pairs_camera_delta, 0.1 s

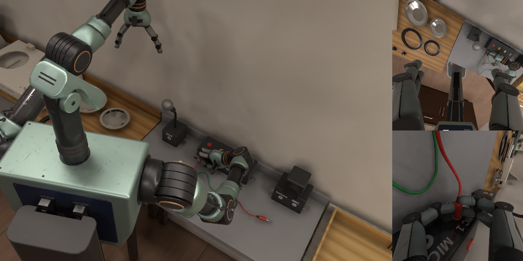R 14 127 1647, -71 8 70, -53 -72 -45, 7, tips 0 -12 128, 12 11 130, -12 12 130. L -201 -296 1339, -7 68 73, 98 18 -7, 126, tips 0 75 145, 12 -74 147, -12 -74 147. Base. Camera 1327, 7 -68 -73

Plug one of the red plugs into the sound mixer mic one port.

R: position x=+0 y=+0 z=-1 rotation rx=-0.2 ry=-0.5 rz=-0.4 grip=+11 thumb thumb_x=+0 thumb_y=-7 thumb_z=+2 index index_x=+0 index_y=+8 index_z=+0 middle middle_x=+0 middle_y=+7 middle_z=+0 | L: position x=+0 y=+0 z=+0 rotation rx=+0.1 ry=+0.0 rz=+0.0 | base forward=+0 left=+0 turn_left=+0.0
